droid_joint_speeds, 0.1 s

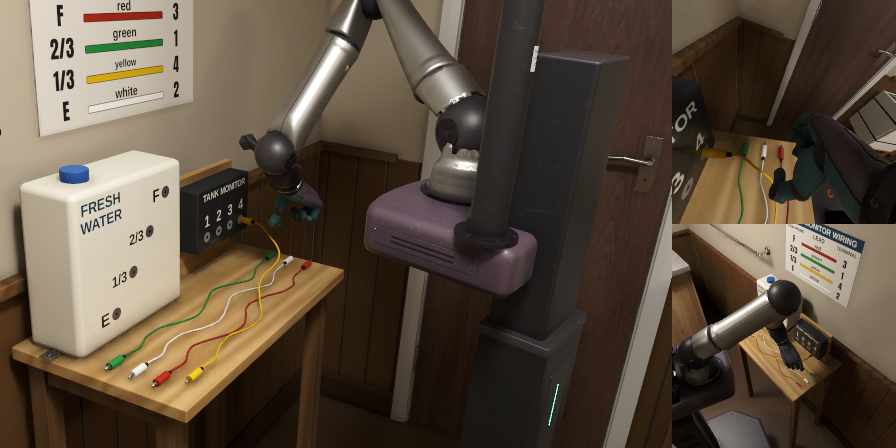R joints 17 56 41 119 87 -74 9, 454 -13 910, 30 -4 -95, -6 -100 3, 28, tips 16 17 107, 16 77 108, 6 44 74, -10 40 66, -21 39 59. Torso joints 776. Base. Camera -423 996 1420, 56 -75 -35, -78 -62 8

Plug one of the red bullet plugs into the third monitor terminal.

[-0.06, 0.19, -0.08, -0.17, 0.32, -0.16, 0.51, 0.71, 0.000, 0.000, 0.000, 0.000, 0.000, 0.000, 0.000, 0.000, 0.000, 0.000, 0.000, 0.000, 0.000, 0.000, 0.000, 0.000, 0.000, 0.000, 0.00]
